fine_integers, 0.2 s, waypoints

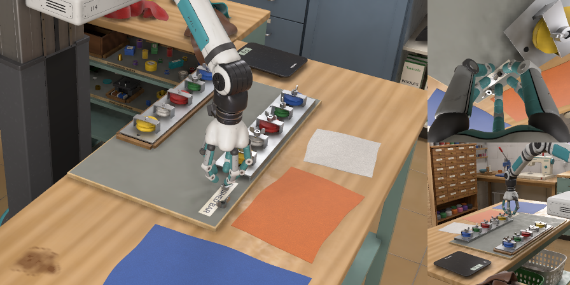R 714 -205 52, 0 0 -100, 100 4 0, 34, tips 0 -25 147, 24 -8 147, 15 20 147, -15 20 147, -24 -8 147. Camera 1429 -1388 997, -45 72 -53, 82 57 7
71438,-20450,5210,-21762,-22605,-14,3420,0,-2530,14653,2402,-779,14670,1477,2015,14694,-1469,2026,14702,-2414,-751,14700

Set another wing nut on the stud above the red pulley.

71792,-20455,3186,-21575,-22843,-1,2384,0,-2030,14453,1602,-479,14370,977,1315,14294,-869,1226,14302,-1514,-551,14300
